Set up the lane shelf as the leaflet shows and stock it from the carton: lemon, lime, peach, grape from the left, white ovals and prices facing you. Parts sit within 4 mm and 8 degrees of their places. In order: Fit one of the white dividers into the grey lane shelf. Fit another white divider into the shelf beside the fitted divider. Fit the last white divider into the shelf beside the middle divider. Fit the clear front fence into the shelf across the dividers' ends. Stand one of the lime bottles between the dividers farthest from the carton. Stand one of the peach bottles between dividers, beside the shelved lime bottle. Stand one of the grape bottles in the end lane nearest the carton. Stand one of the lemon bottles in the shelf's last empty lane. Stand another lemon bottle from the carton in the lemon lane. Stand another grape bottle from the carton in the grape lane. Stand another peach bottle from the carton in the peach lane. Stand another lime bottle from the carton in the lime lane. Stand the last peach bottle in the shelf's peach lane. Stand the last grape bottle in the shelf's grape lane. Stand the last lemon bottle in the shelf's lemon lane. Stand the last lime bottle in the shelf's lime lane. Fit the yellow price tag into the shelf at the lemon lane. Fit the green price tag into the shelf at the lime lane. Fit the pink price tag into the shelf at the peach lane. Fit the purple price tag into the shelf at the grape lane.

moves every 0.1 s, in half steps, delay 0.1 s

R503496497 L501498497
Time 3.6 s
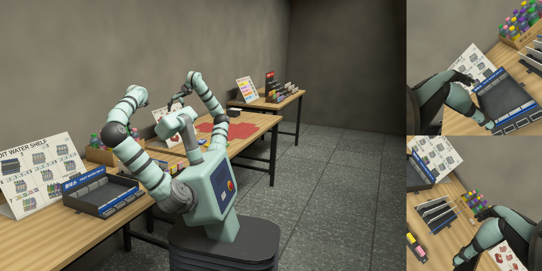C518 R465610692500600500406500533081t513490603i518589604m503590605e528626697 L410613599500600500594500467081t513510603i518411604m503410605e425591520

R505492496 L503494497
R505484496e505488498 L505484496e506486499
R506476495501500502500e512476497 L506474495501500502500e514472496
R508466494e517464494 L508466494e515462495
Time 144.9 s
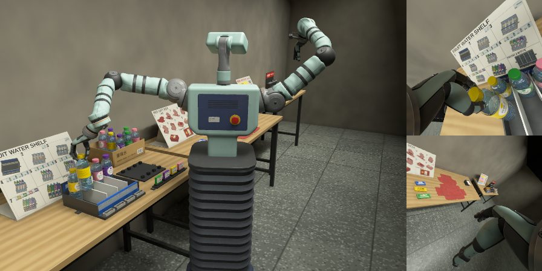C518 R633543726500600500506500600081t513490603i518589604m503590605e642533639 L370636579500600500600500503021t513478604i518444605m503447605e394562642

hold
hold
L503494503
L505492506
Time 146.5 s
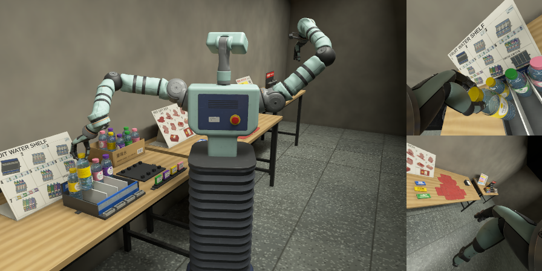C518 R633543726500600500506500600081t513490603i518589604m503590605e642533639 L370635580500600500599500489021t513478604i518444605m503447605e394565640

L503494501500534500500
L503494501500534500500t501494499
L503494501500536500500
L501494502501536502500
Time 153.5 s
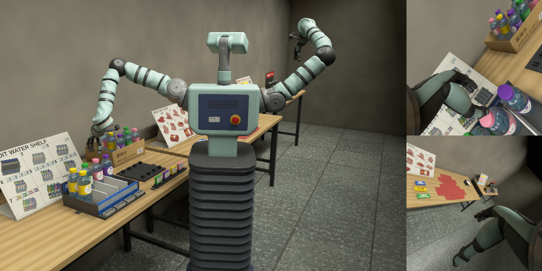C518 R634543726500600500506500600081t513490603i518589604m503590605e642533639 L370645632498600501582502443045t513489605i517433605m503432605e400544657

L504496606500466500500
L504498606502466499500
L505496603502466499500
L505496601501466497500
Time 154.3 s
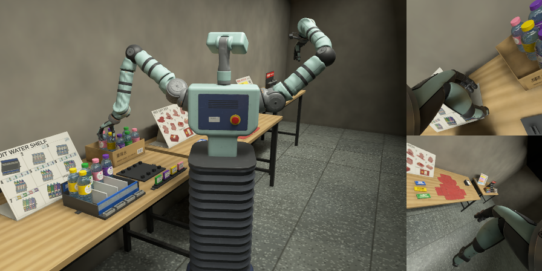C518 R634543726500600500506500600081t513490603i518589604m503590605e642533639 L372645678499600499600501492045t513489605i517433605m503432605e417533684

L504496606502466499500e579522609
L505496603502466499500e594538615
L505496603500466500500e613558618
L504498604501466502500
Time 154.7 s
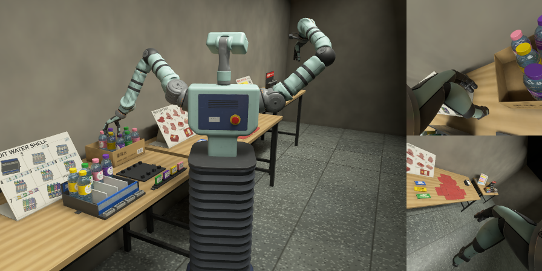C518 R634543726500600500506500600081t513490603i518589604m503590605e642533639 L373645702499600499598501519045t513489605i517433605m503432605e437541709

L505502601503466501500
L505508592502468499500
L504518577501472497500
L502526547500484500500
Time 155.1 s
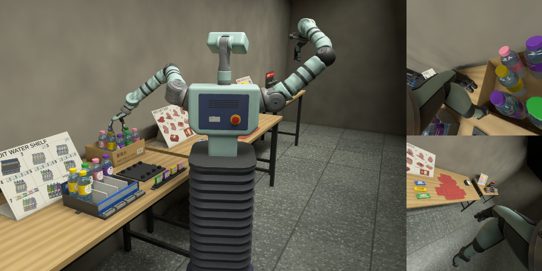C518 R634543727500600500506500600081t513490603i518589604m503590605e642533639 L374648723500600499591500542045t513489605i517433605m503432605e457565724

L500528520500494500500
L499516503
hold
hold
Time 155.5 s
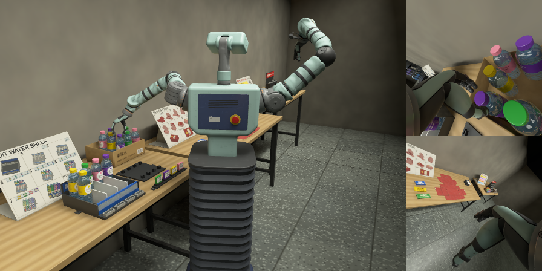C518 R634543726500600500506500600081t513490603i518589604m503590605e642533639 L374652725500600499590500544045t513489605i517433605m503432605e458570725

hold
hold
hold
L499498498
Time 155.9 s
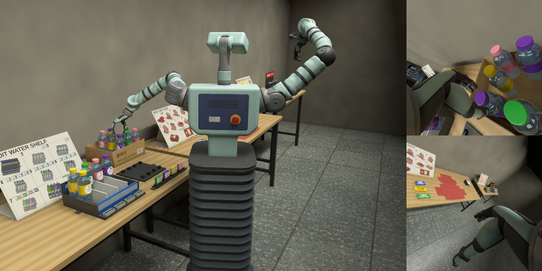C518 R634543727500600500506500600081t513490603i518589604m503590605e642533639 L374652725500600499590500544045t513489605i517433605m503432605e458570725

hold
L498498496
L496500495
hold
hold
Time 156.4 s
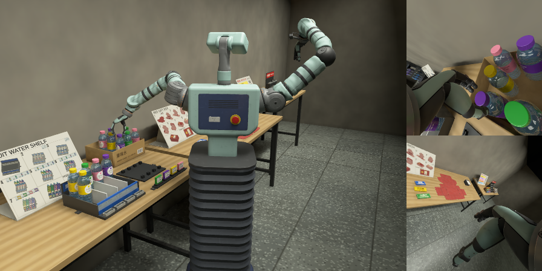C518 R634543726500600500506500600081t513490603i518589604m503590605e642533639 L374652725500600499590500544045t513489605i517433605m503432605e457570725

L498518495t500499500i500501500m500501500
L498534492503498501500t500495500i500505500m500505500
L499528494
L499514498t500495500i500505500m500505500
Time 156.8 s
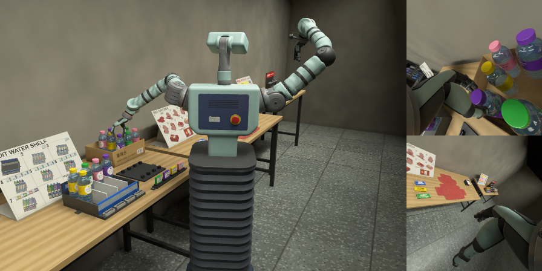C518 R634543726500600500506500600081t513490603i518589604m503590605e642533639 L373658724499600500589500545038t513486605i517436605m503436605e456574725

L499506498t500495500i500505500m500505500
L499500498t500496500i500505500m500505500
Lt500495500i500505500m500505500
Lt500495500i500505500m500505500
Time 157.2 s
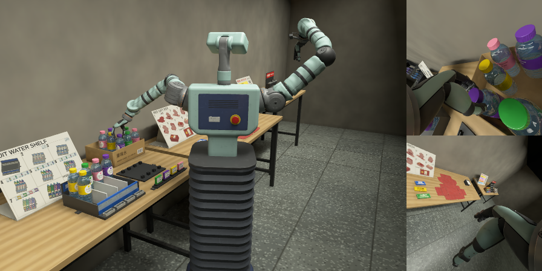C518 R634543726500600500506500600081t513490603i518589604m503590605e642533639 L373659724499600500589500545028t513482605i517442605m503442605e456575725

Lt500495500i500505500m500505500
Lt500500499i500505500m500505500
Li501500500m500505500
Li500499500m500505500
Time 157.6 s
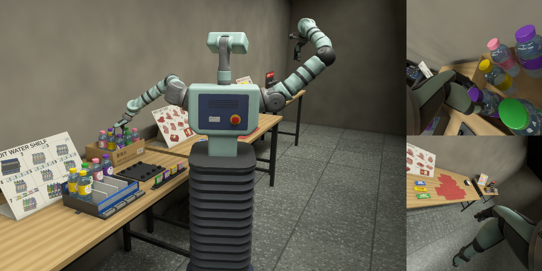C518 R634543726500600500506500600081t513490603i518589604m503590605e642533639 L373658725499600500589500545023t513482604i518445605m503447606e456575725

Lt500495499i500502499m500500499
Lt500491499i500506499m500501499
L501496497t500493499i500504499
L501486497
L499470498
L499434498500496500500i499504499m500502499
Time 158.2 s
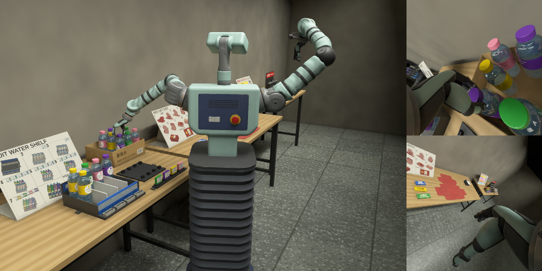C518 R634543727500600500506500600081t513490603i518589604m503590605e642533639 L373657725499600500589500545021t513480604i518445605m503447605e456572725

L500404496500492500500t501494499i499505499e523450496
L503390497500486500500m500503499
L502394495500480500500i500505499
L502426486500476500500
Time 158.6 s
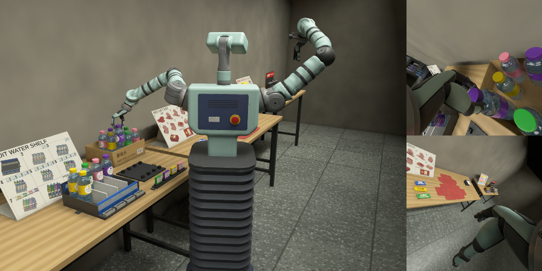C518 R634543726500600500506500600081t513490603i518589604m503590605e642533639 L373637724499600500585500552021t513480604i517446605m503448605e461562724

L505460473500472500500
L507476457499472498500
L510480440499472498500
L513480423500472500500
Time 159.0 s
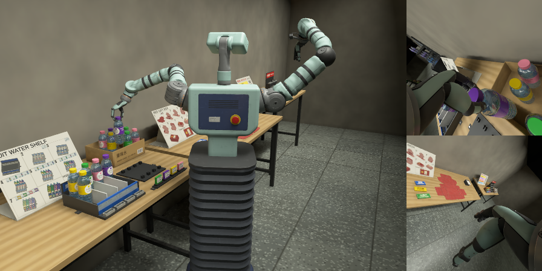C518 R634543727500600500506500600081t513490603i518589604m503590605e642533639 L375630719500600501575500567021t513480604i518446605m503448605e462560723

L516478411500472500500
L518476406498472501500
L521478407497472499500
L519478408499472498500
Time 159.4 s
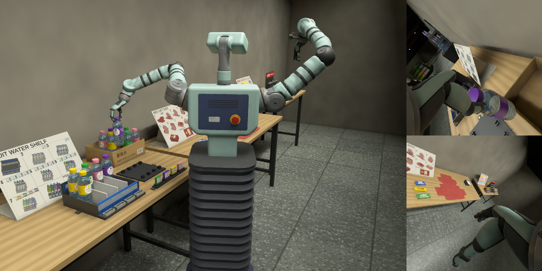C518 R634543726500600500506500600081t513490603i518589604m503590605e642533639 L379625698499600501557500583021t513480604i518446605m503448605e462555722

L519478408500470500500
L517476408500470500500
L517476407499472498500t499493499m501501500e480488494
L518476406497472499500
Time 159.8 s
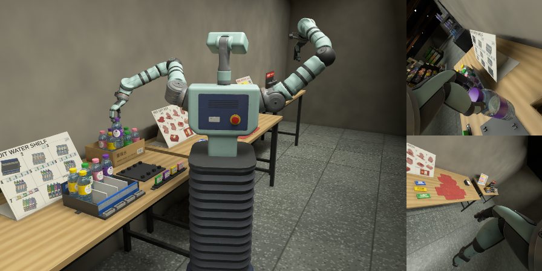C518 R634543727500600500506500600081t513490603i518589604m503590605e642533639 L383621678499600501537499593021t513480604i518446605m503448605e458550720

L518476406497472499500
L518474406500472500500
L518474406500472500500
L519474408497472499500
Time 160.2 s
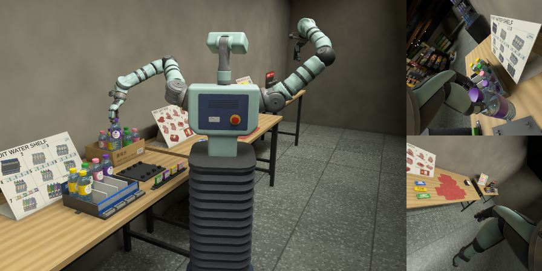C518 R634543726500600500506500600081t513490603i518589604m503590605e642533639 L387616658500600501516499599021t512480605i518446606m504447606e450546716

L519476408497472499500
L517484408500472500500
L517492408500472500500t502493499e437502472
L515496418498472501500e440512475
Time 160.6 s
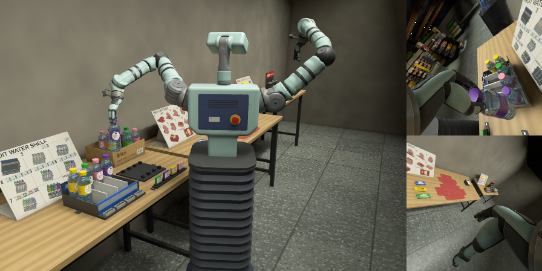C518 R634543726500600500506500600081t513490603i518589604m503590605e642533639 L391613638500600501494499600021t512480605i518446606m504447606e437544710

L513502432498472501500e444512475
L511524451497472499500
L507550466497472499500
L503560483500472500500
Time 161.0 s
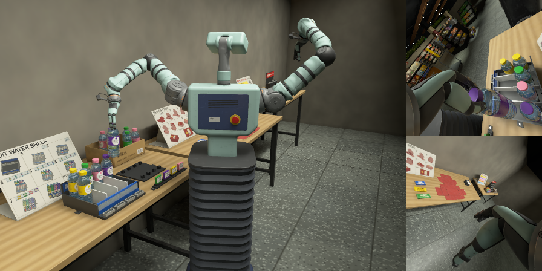C518 R634543726500600500506500600081t513490603i518589604m503590605e642533639 L394618625500600500473500596021t513480605i518446606m504447606e425549705

L502556495501472502500
L502554499500476500500
L502550499500482500500
L501536497501488502500
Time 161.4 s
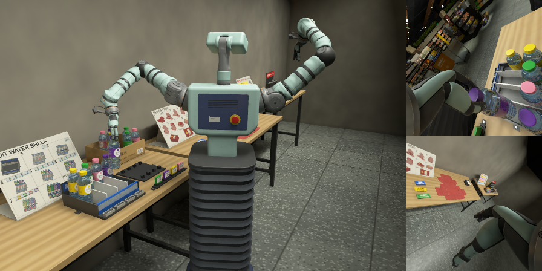C518 R633543726500600500506500600081t513490603i518589604m503590605e642533639 L394630624500600500456500590021t513480605i518446606m504447606e419556703

L501518497501492502500
L502504499
hold
L502494499500500500500
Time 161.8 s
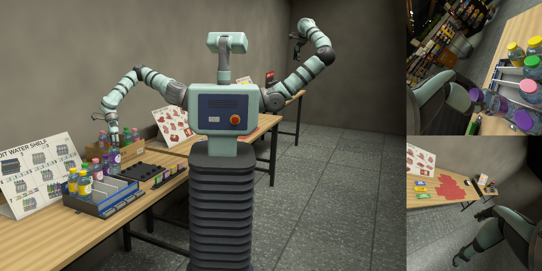C518 R633543726500600500506500600081t513490603i518589604m503590605e642533639 L394636624500600500450500587021t513480605i518446606m504447606e416559702

hold
hold
hold
hold
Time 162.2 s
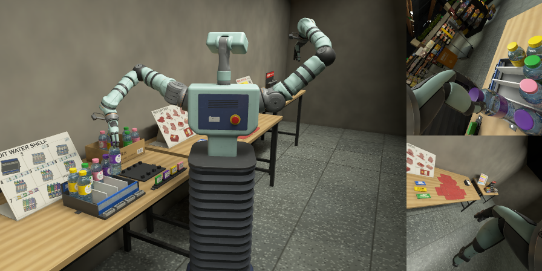C518 R633543726500600500506500600081t513490603i518589604m503590605e642533639 L394636624500600500450500586021t513480605i518446606m504447606e416559702

L502494499
hold
hold
L508498503500496500500
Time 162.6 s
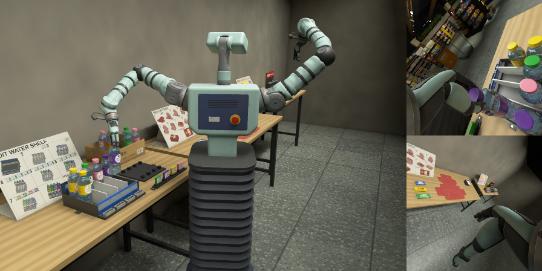C518 R633543726500600500506500600081t513490603i518589604m503590605e642533639 L394636624500600500450500587021t513480605i518446606m504447606e416559702

L511504506497494499500
L507512506
L501520502
L497522497
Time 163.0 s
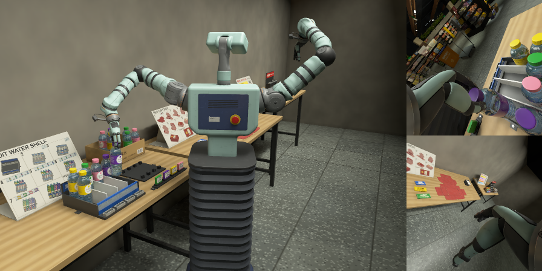C518 R633543726500600500506500600081t513490603i518589604m503590605e642533639 L395639625500600499448501585021t513480605i518446606m504447606e416561703

L495524494
L498538495
L499550498e487532495
L501546502
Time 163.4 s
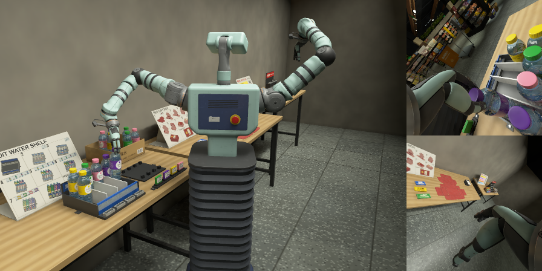C518 R633543726500600500506500600081t513490603i518589604m503590605e642533639 L394648624501600499448501585021t513480605i518446606m504447606e412567701

L502534504
L501520502
L502510499
L501502497
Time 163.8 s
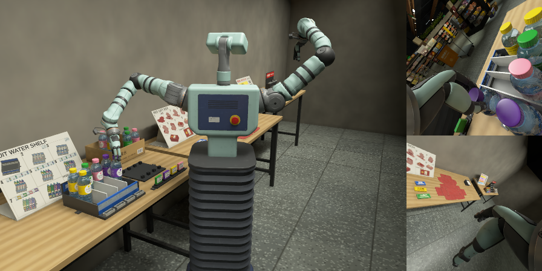C518 R633543726500600500506500600081t513490603i518589604m503590605e642533639 L394656625501600499448501585021t513480605i518446606m504447606e411571700

hold
hold
Lt499493498
hold
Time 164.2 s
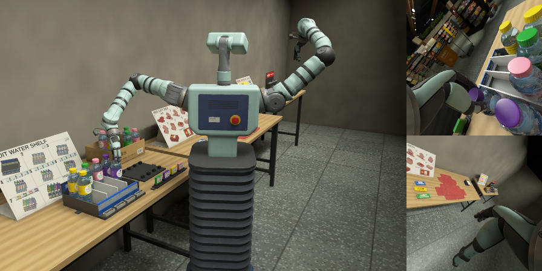C518 R634543726500600500506500600081t513490603i518589604m503590605e642533639 L394656625500600499448501585021t513480605i518446606m504447606e411571700

hold
L502488499
L502482499
L502486499
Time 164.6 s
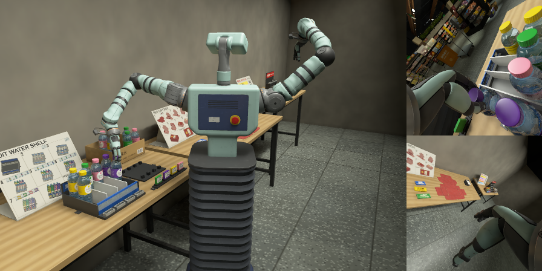C518 R633543726500600500506500600081t513490603i518589604m503590605e642533639 L394655625500600499448501585021t512480604i518446606m504447606e411570700

L503494501497500499500
L503500501
L502502499
L499504498
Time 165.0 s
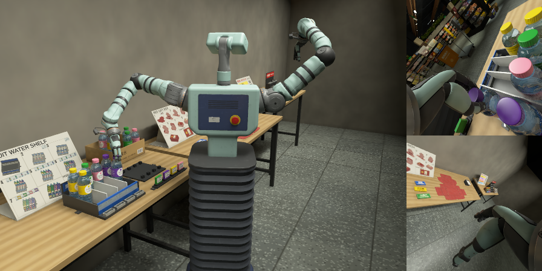C518 R633543726500600500506500600081t513490603i518589604m503590605e642533639 L395655625501600498448502585021t512479604i518446606m504447606e412571701

L499504498t502493499
hold
L502498499
hold
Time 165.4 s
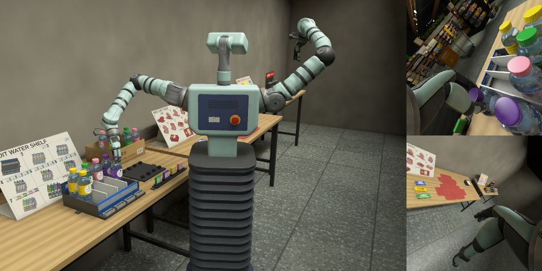C518 R633543726500600500506500600081t513490603i518589604m503590605e642533639 L394656625501600498448503585021t513479604i518446606m504447606e411572701

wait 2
Lt500497499i500503499m500501499
L500496500t499500500i500501500m500501500
Lt500501500i500499500m500499500
L501494497t500501500i500498500m500498500
L501492497t500502500i500497500m500497500
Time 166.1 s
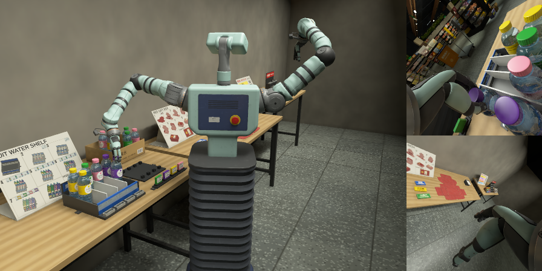C518 R633543726500600500506500600081t513490603i518589604m503590605e642533639 L394656625501600498448502585024t513481605i518444606m504446606e412571701

L501490497t500503500i500497500m500496500
L502478499t500508500i500490500m500489500
L499464503500502500500t500511499i499486499m500487499
L490454522502512499500t500508499i499490499m500491499
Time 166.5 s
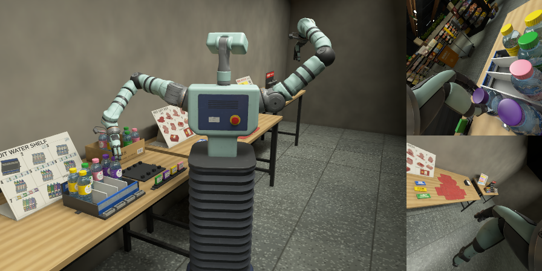C518 R633543726500600500506500600081t513490603i518589604m503590605e642533639 L394652626501600498448502586040t513488605i518435606m504436606e413569702

L481452546502524499500t500502500i500497500
L469468571500536500500t500498500i500501500
L460484591500546500500
L455492600500550500500i500501500
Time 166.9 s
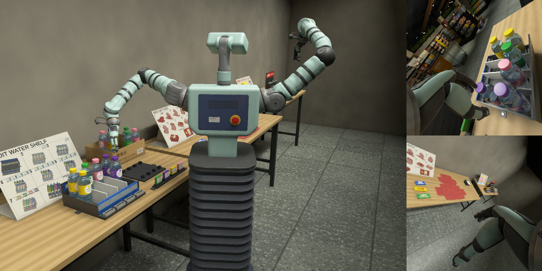C518 R634543726500600500506500600081t513490603i518589604m503590605e642533639 L388645640501600498472502596045t513490604i518432605m504432605e425563711

L455498600501548502500e559502537
L456500597503548501500e551504530
L456498597502550499500
L456496597502550499500
